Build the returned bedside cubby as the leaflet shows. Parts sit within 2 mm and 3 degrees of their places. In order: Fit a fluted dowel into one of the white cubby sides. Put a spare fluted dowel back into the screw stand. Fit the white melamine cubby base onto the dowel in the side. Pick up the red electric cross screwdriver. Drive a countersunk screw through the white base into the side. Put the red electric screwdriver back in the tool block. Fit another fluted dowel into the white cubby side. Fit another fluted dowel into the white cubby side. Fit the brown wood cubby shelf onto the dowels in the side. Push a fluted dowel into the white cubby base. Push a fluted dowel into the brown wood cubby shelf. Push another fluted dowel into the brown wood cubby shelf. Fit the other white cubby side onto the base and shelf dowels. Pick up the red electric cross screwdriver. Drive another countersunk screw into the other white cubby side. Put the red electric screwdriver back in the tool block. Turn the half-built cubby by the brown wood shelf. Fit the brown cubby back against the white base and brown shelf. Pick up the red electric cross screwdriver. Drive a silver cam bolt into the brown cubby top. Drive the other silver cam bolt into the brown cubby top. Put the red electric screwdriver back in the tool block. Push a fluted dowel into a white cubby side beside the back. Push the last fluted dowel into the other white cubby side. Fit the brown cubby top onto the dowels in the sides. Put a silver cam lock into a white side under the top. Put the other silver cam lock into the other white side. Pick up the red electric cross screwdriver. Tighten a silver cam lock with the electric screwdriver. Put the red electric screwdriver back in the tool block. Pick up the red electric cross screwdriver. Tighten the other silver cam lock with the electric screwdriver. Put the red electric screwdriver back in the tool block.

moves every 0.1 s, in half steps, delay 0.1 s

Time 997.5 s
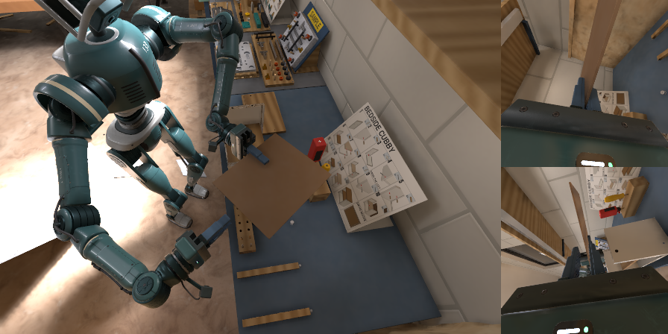C558 R488638299570500571500600499018e387649301 L513641340569500428498600498003e483599443

hold
hold
L501498502502502499500
L502494506506504498500
L504484516516508496500
L503474525524512495500
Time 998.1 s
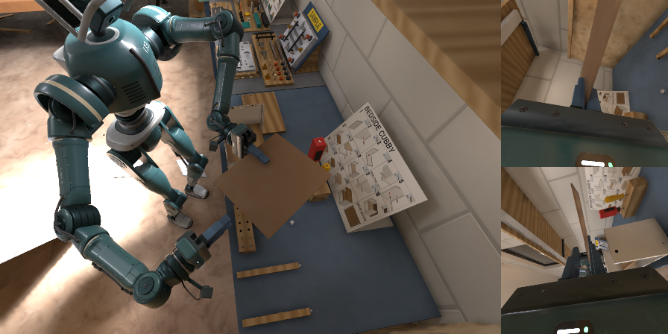C558 R488638299570500571500600499018e387649301 L513640341568502426499600502003e484596446

L501464536531518492500e504442563
L496456545537524490500e499434578
L487450553536528488500e483418582
L474448558534532489500e466412578
L460448561530534490500
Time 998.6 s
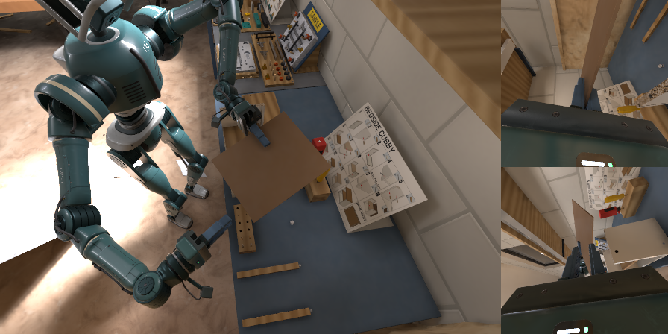C558 R488638299570500571500600499018e388649301 L511628355549524416514593535003e480575465

L452448562529534491500
L454454557527536492500
L461462548526536490500
L480474536528536489500
L499486524532534489500
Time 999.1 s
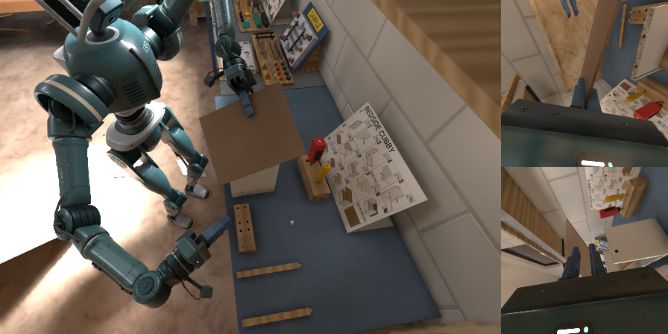C558 R488638299570500571500600499018e388649301 L500617369523544413537578550003e468561483

L513490516534534489500
L519494514533534487500e499498486
L521496515533532487500e509508484
L522496517533532487500e518516480
L520496518534532489500e525522477
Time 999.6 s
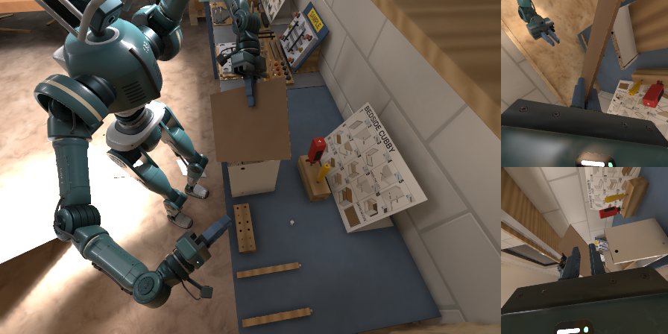C558 R488638299570500571500600499018e387650301 L505615374504569428562555556003e468561479

L520498518534532489500e529526471
L522500517533534487500e529530465
L524502518533534487500e523528454
L524502518534532489500e515524445
L524502516535532486500e513526441
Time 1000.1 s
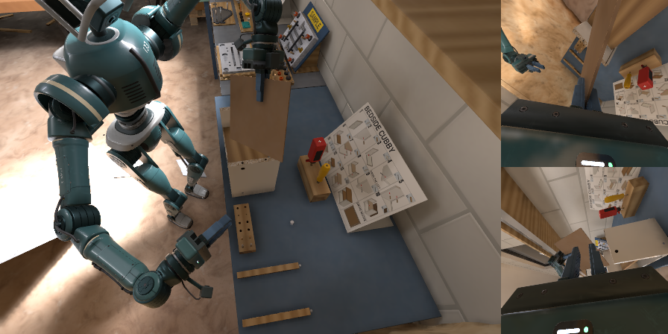C558 R488638299570500571500600499018e387650301 L511615379494589455584529547003e475568468

L524504518535534486500e507524437
L525504520533534487500e499520432
L526500518533532487500
L524498518532530487500
L519502514527524492500
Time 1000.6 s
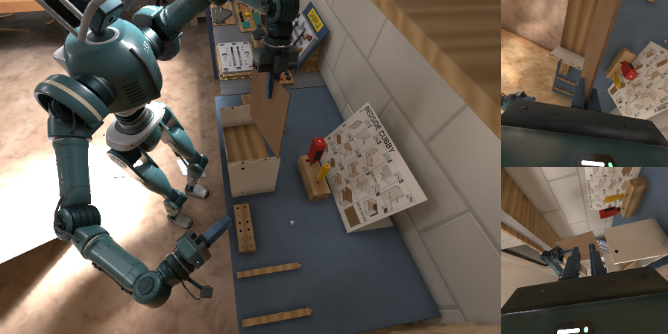C558 R488638299570500571500600499018e387649301 L518616384496599484596508526003e474575450

L515506511521518494500
L509516507513512495500
L505522502
L503520503502502499500
L501516502e510506509
